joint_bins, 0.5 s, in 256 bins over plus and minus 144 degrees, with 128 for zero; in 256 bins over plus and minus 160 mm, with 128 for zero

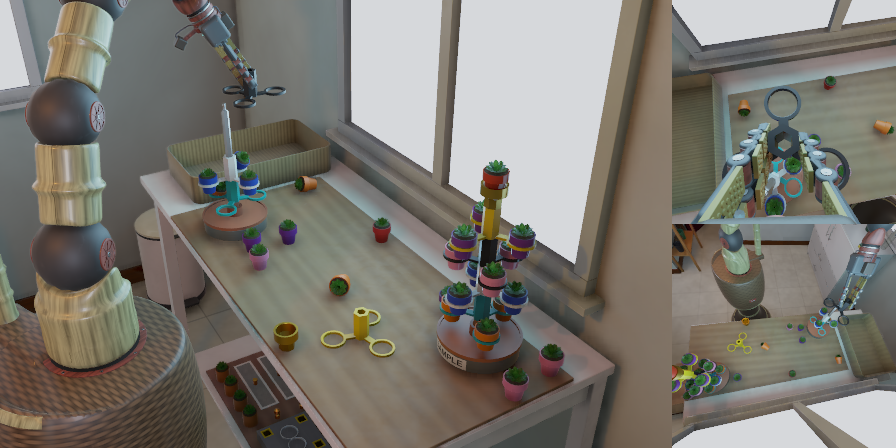R joints -30 17 20 67 -29 63 71, 711 255 430, 42 -26 -87, -51 -86 1, 29. Torso joints 237. Base. Camera -475 -963 992, 68 54 -50, 62 -79 -2

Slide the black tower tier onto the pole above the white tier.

124 128 128 127 128 131 133 46 128 128 128 128
